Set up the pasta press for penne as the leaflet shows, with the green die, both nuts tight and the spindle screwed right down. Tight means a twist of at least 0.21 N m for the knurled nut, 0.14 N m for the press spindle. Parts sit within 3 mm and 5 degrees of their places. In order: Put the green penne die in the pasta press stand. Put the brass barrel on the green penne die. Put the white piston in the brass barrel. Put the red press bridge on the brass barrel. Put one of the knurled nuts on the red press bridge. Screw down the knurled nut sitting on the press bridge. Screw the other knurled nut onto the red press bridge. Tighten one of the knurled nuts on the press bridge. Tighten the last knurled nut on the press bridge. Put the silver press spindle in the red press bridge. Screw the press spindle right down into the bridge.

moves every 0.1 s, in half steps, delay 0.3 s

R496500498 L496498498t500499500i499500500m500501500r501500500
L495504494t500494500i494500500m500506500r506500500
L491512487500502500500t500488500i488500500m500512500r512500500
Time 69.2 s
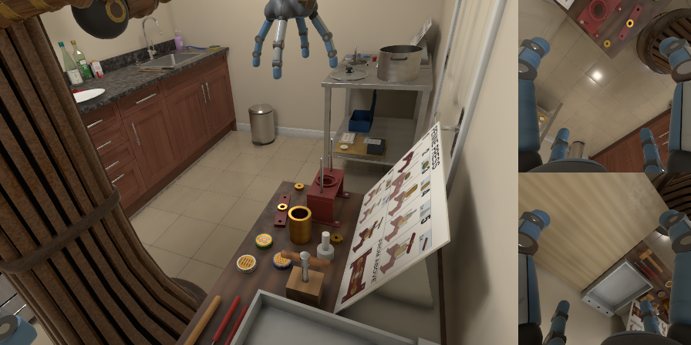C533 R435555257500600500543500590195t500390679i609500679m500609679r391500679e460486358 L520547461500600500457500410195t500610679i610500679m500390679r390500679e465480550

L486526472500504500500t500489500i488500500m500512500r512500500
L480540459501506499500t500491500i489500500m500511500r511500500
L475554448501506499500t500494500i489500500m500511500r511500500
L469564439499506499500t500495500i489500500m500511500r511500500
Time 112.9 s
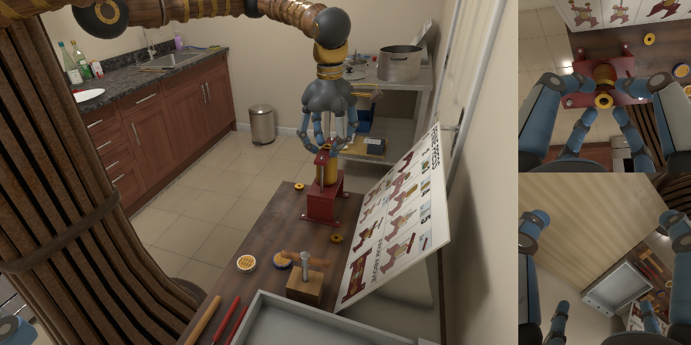C533 R435555257500600500543500590195t500390679i609500679m500609679r391500679e460485358 L538594426500600500521500402051t500536679i534502678m497465678r465498678e496509521

L497398481500576500500i501499500
L496406463501576501500
L497432433501574501500
L498458408500574500500i501500500e541496420
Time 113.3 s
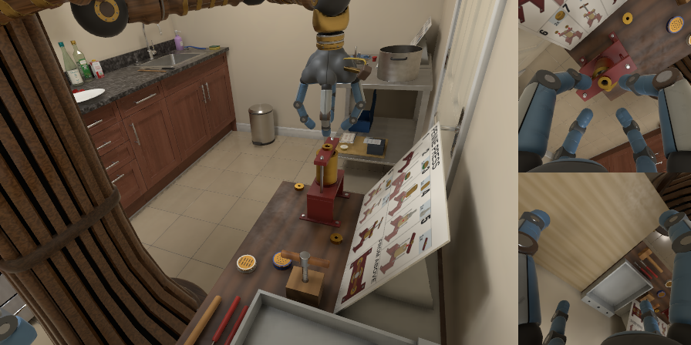C533 R435555258500600500543500590195t500390679i609500679m500609679r391500679e460485358 L538576426500600500465500406065t500542678i541501679m500458679r459500679e495499522

L496476396500576500500
L496486396501576499500
L495512405501574499500
L494544422500574500500
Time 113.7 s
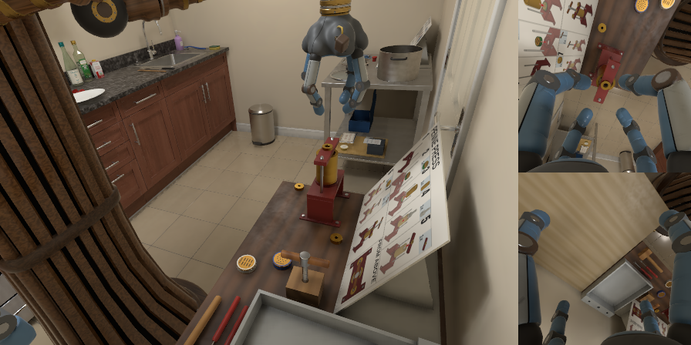C533 R435555257500600500543500590195t500390679i609500679m500609679r391500679e460485358 L538560413500600500419500442064t500542679i541500679m500458679r459500679e501492510

L497574455499574499500
L497594484499572499500
L496604498497562500500
L496604501497548500500
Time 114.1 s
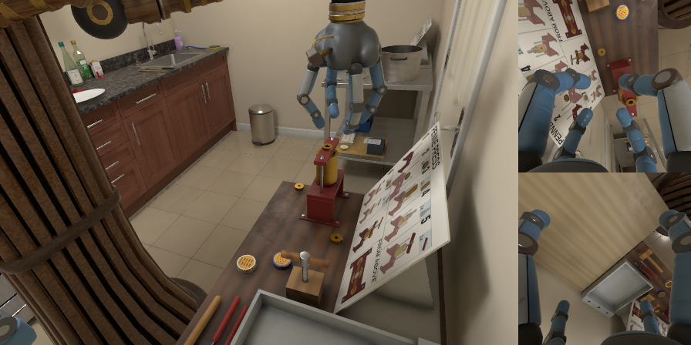C533 R435555257500600500543500590195t500390679i609500679m500609679r391500679e460485358 L538564392499600501400499497064t500542679i542500679m500458679r459500679e508495492

L496604501499526499500
L497602500
L497602500e496568490
L497602500
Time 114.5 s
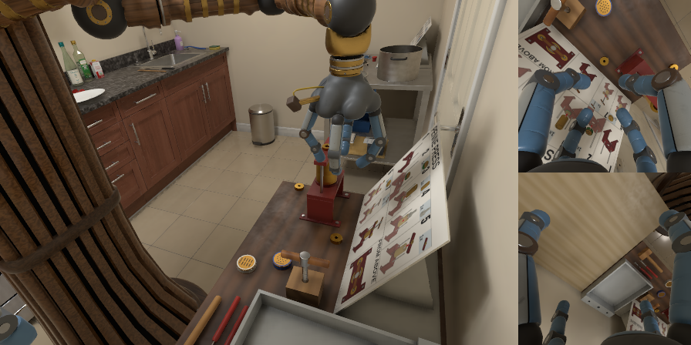C533 R435555258500600500543500590195t500390679i609500679m500609679r391500679e460485358 L538586390499600500410499543064t500542679i542500679m500458679r459500679e509507490

L496596498
L497586500
L497568500
L497550500
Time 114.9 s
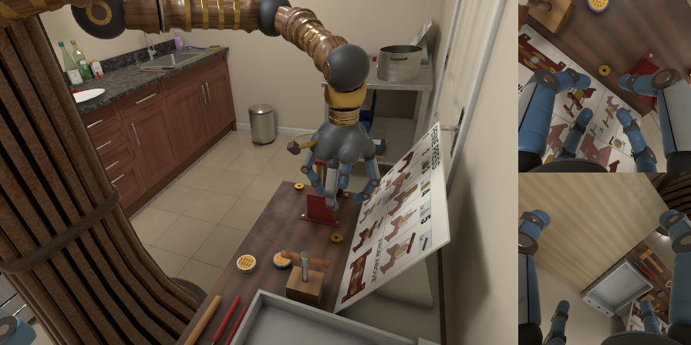C533 R435555257500600500543500590195t500390679i609500679m500609679r391500679e460485358 L538610390499600500411499546064t500542679i542500679m500458679r459500679e508521489

L496530498
L497516500
hold
L497500500
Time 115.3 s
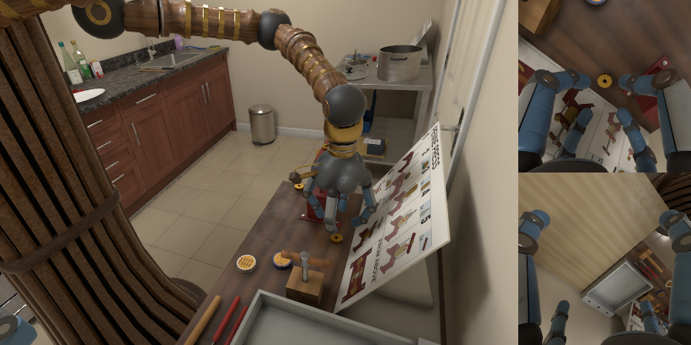C533 R435555257500600500543500590195t500390679i609500679m500609679r391500679e460485358 L538626390500600500411500546064t500542679i542500679m500458679r459500679e507529487

hold
hold
Lt500494501i496500501m500504501r504500501
hold
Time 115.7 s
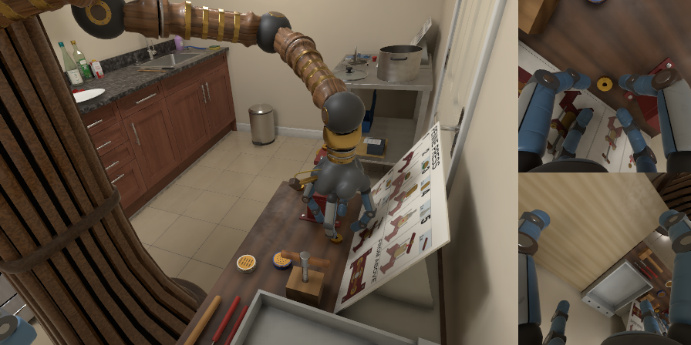C533 R435555257500600500543500590195t500390679i609500679m500609679r391500679e460485358 L538628390500600500411500546064t500542679i542500679m500458679r459500679e507530486

Lt500493500m500508497
Lt500494499i496500500m500508497r505500499
Lt500496499i495500500m500508497r506500499
Li495500500m500508497
Lm500508497
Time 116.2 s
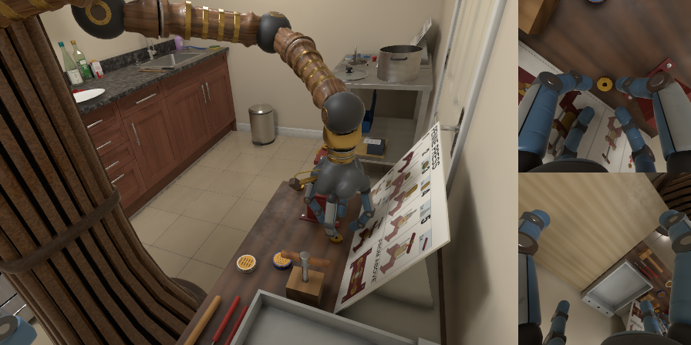C533 R435555257500600500543500590195t500390679i609500679m500609679r391500679e460485358 L538628390500600500411500546054t500536680i539500680m500462679r462500680e507530487

Lm500508497
Li499500499m500508496
Lm500507496
Lm500507496
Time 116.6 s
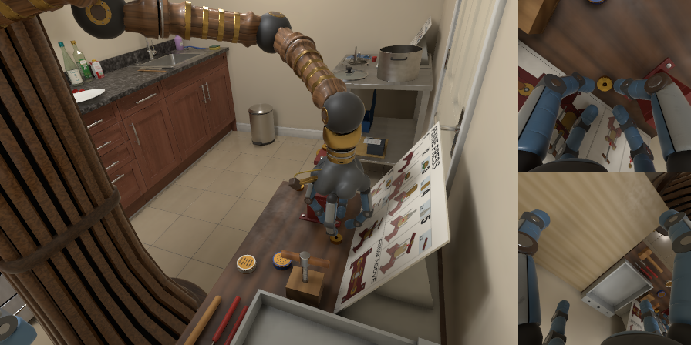C533 R435555257500600500543500590195t500390679i609500679m500609679r391500679e460485358 L538628390500600500411500546039t500532679i533500680m500473675r468500679e507530487

Lm500507496
Lm500510494
L497500500m500510493
L497504500m500510493
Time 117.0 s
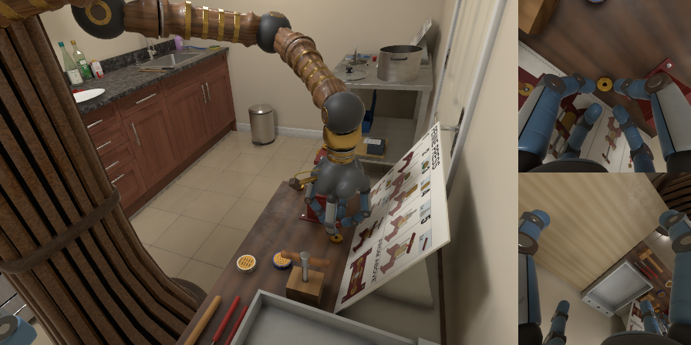C533 R435555257500600500543500590195t500390679i609500679m500609679r391500679e460485358 L538628390500600500411500546031t500532679i532500679m500482670r468500679e507530487

L497510500m500509493
L496514498m500509493
L496516498m500509492
L497520500m500508492
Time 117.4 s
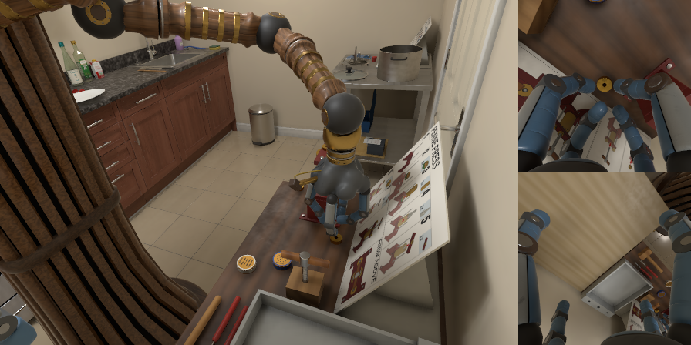C533 R435555257500600500543500590195t500390679i609500679m500609679r391500679e460485358 L538629390500600500411500546019t500532679i532500679m500493663r468500679e507531487

L497522500m500508492
L497524500m500508492
L499522499m500507491e496522487
L497520497m500507491
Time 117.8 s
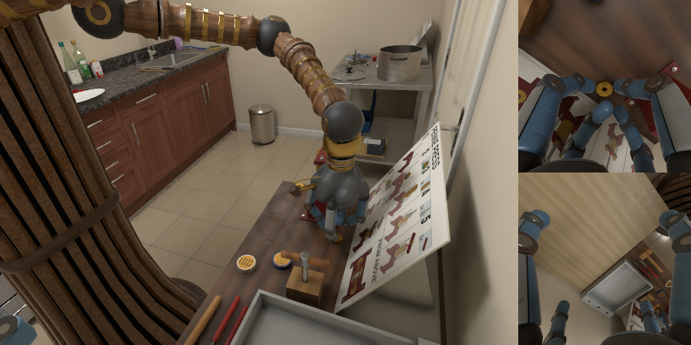C533 R435555257500600500543500590195t500390679i609500679m500609679r391500679e460485358 L538634390500600500411500546009t500532679i532500679m500504653r468500679e507533486

L496518498m500507491
L497514500m500506491
L497510500m500506491
L497506500m500505491
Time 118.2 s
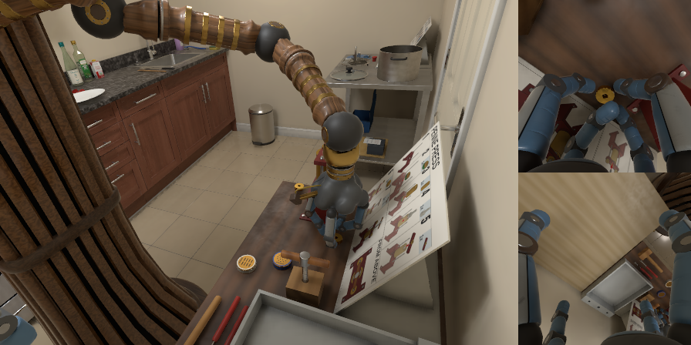C533 R435555257500600500543500590195t500390679i609500679m500609679r391500679e460485358 L538639390500600500411500546001t500532679i532500679m500511644r468500679e506536485

L497504500m500505490
Lm500505490
Lm500504490
Lm500504490
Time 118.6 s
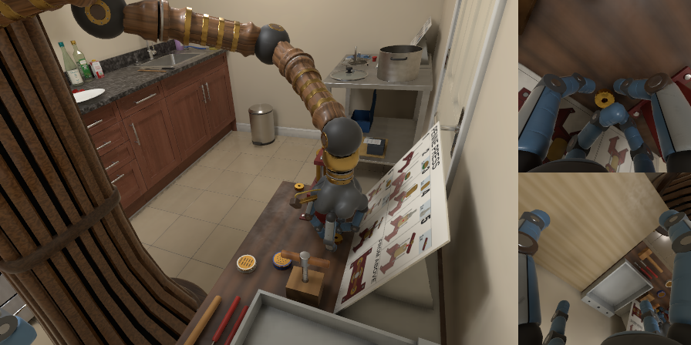C533 R435555257500600500543500590195t500390679i609500679m500609679r391500679e460485358 L538642390500600500411500546000t500532679i532500679m500519632r468500679e506538484

Lm500503491
Lm500502492
Li495500500r505500500
hold
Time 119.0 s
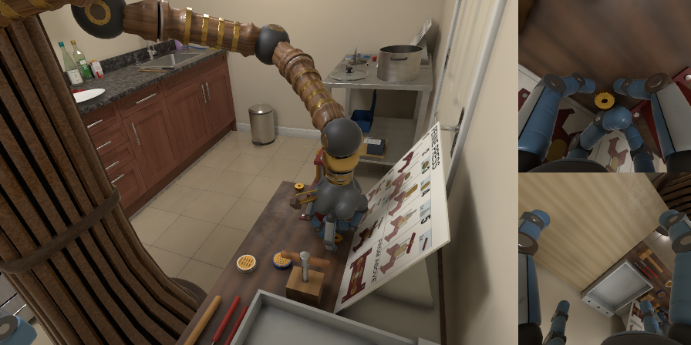C533 R435555257500600500543500590195t500390679i609500679m500609679r391500679e460485358 L538642390500600500411500546000t500532679i532500679m500524620r468500679e506538484

Li495500500r505500500
Li495500500r505500500
Li495500500r505500500
Li495500500r505500500
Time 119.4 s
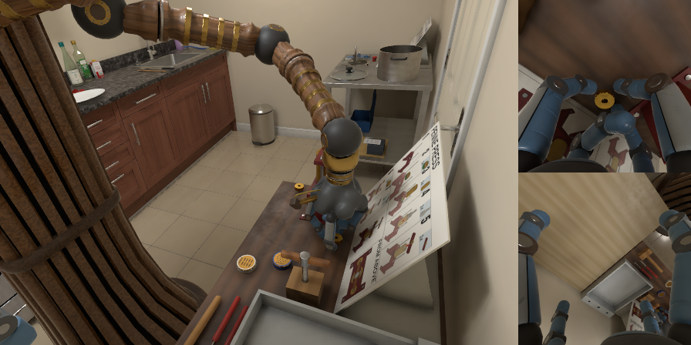C533 R435555257500600500543500590195t500390679i609500679m500609679r391500679e460485358 L538642390500600500411500546000t500532679i529500679m500526614r472500679e506538484

Li495500500r505500500
Li495500500r506500499
Li495500500r506500499
L499500499i495500500r507500498
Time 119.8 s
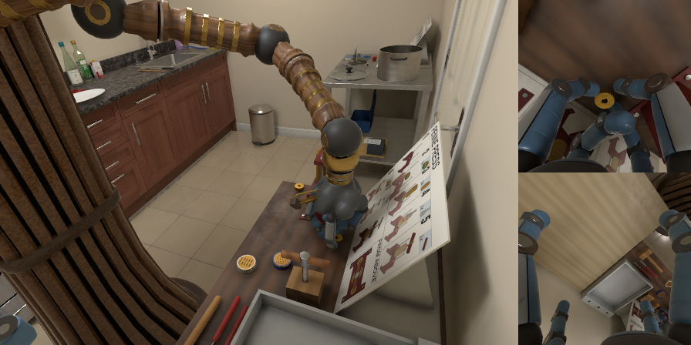C533 R435555257500600500543500590195t500390679i609500679m500609679r391500679e460485358 L538642390500600500411500546000t500532679i524500679m500526614r476500679e506538484

Li493500499r509500497
Li491500496r511500495
L497502500i490499495
Li492499496
L497498500
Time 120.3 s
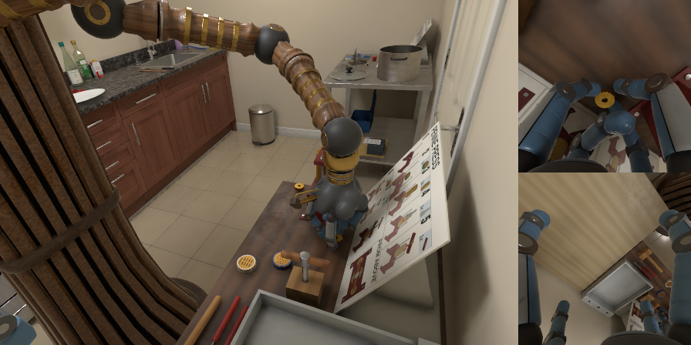C533 R435555257500600500543500590195t500390679i609500679m500609679r391500679e460485358 L538642390500600500411500546000t500532679i522500681m500526614r477500681e506538484

L497494500
L497490500
L497480500
L497462500
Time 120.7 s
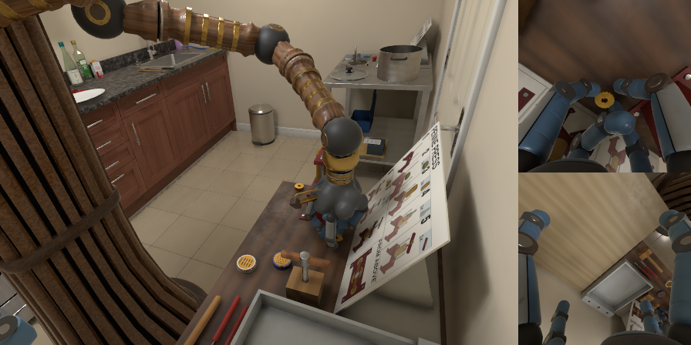C533 R435555257500600500543500590195t500390679i609500679m500609679r391500679e460485358 L538642390500600500411500546000t500532679i523500681m500526614r478500681e506538484

L499442499
L497422500e508466506
L497408500501498501500e510458505
L497402500501482501500e508460503
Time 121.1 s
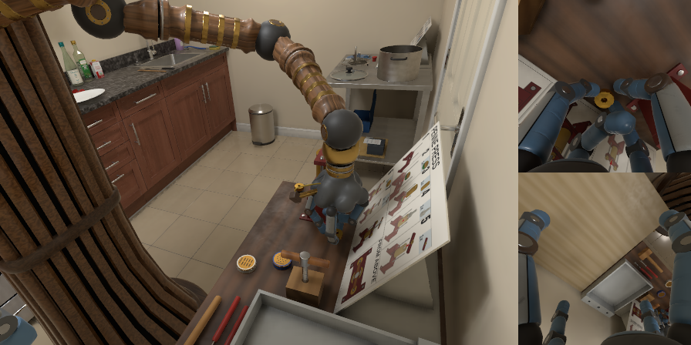C533 R435555257500600500543500590195t500390679i609500679m500609679r391500679e460485358 L538636390500600500411500546000t500532679i523499681m500526614r478501681e506535485

L499400499500462500500
L497402500500442500500
L496402498501430501500
L496402501501426501500
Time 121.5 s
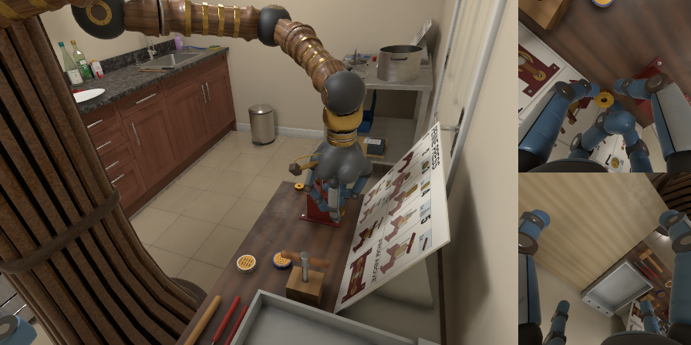C533 R435555257500600500543500590195t500390679i609500679m500609679r391500679e460485358 L538616390500600500407500537000t500532679i523499681m500526614r478501681e508526488

L494408511501424501500
L489430539500424500500
L482456567500426500500e481494560
L479482578500426503500
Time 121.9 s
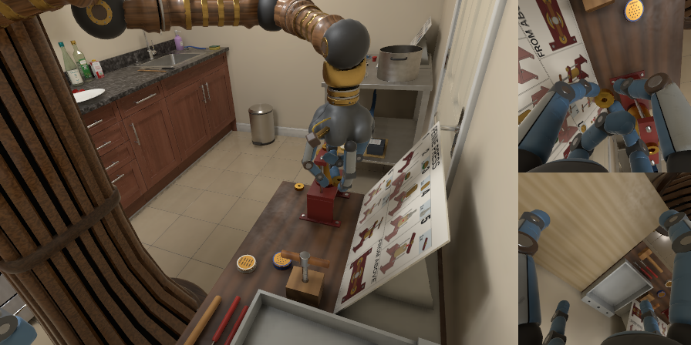C533 R435555257500600500543500590195t500390679i609500679m500609679r391500679e460485358 L538594391500600500401500484000t500532679i523499681m500526614r478501680e509516491

L480502577500428503500
L482508561501438501500
L485506543501454501500
L490506522501474499500
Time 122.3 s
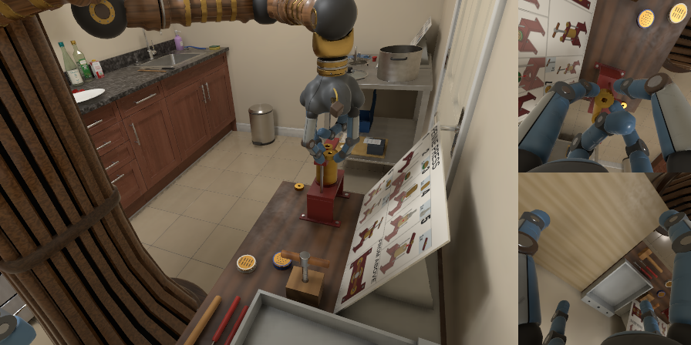C533 R435554258500600500543500590195t500390679i609500679m500609679r391500679e460485358 L534586405500600500426500432000t500532679i523499681m500526614r478501680e504513503

L495506507501492499500
hold
hold
hold
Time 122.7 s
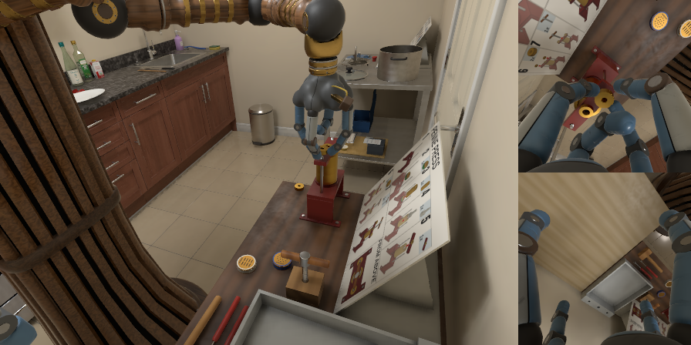C533 R435555257500600500543500590195t500390679i609500679m500609679r391500679e460485358 L532588414500600500449500414000t500532679i523499681m500526614r478501680e500514513

L497498503
L497500503
L497504500
L496506498
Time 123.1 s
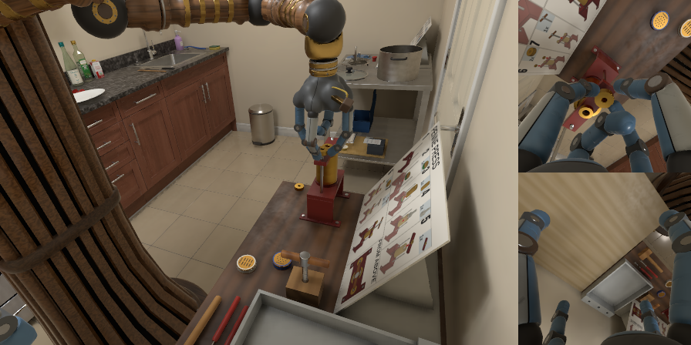C533 R435555257500600500543500590195t500390679i609500679m500609679r391500679e460485358 L532589414500600500449500414000t500532679i523499681m500526614r478501680e500515513

L496506498
L497504500500506500500
L497502500500540500500
L497500500500576500500
